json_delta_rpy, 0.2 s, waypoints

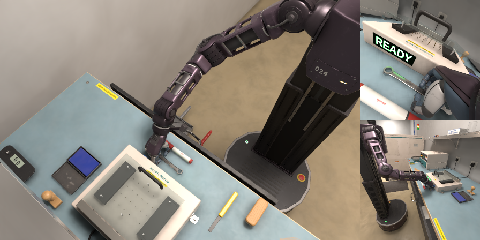R 504 -319 897, 1 26 -97, 100 -2 1, 8, tips 15 24 90, 15 54 91, 5 37 63, -8 34 56, -18 33 50. Camera 752 -8 1867, -37 -33 -87, -63 78 -2

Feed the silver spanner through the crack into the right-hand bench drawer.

{"arm": {"position": {"x": 0.3, "y": 0.1, "z": -1.8}, "rotation": {"roll": 0.0, "pitch": 0.2, "yaw": 0.0}, "grip": 0.01, "thumb": {"thumb_x": 0.0, "thumb_y": 5.0, "thumb_z": 1.0}, "index": {"index_x": 1.0, "index_y": -5.0, "index_z": 0.0}, "middle": {"middle_x": -0.8, "middle_y": 0.0, "middle_z": -0.4}, "ring": {"ring_x": -0.8, "ring_y": 0.0, "ring_z": -0.5}, "little": {"little_x": 0.1, "little_y": 0.0, "little_z": 0.1}}}
